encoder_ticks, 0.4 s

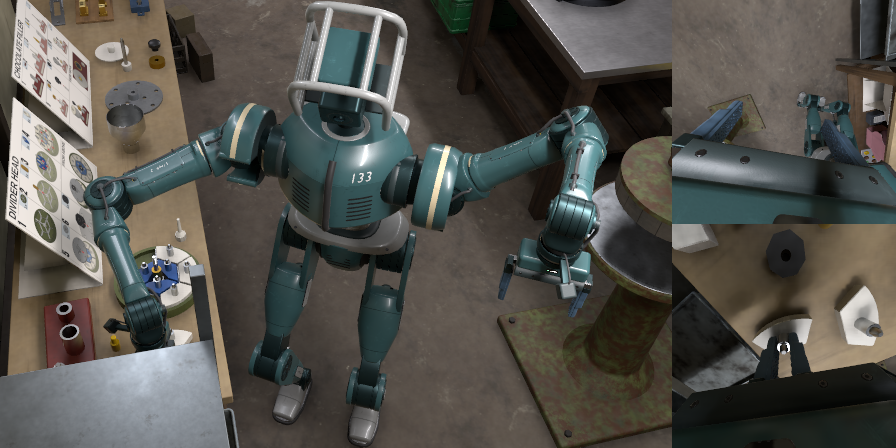R joints 74 50 -83 93 -101 85 123, 487 -265 40, 0 0 -100, -99 -17 0, 16. L joints 2 135 9 88 135 -100 5, 354 434 414, 0 0 -100, 0 -100 0, 110. Torso joints 380. Base. Camera 1212 272 1426, -66 -16 -73, -28 96 4
2886,2620,1103,3112,904,3014,3449,16,2075,3579,2154,3053,3584,909,2109,110,380,0,0,2048

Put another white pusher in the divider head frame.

2902,2625,1111,3124,913,3033,3454,0,2076,3578,2153,3054,3584,909,2109,110,380,0,0,2048
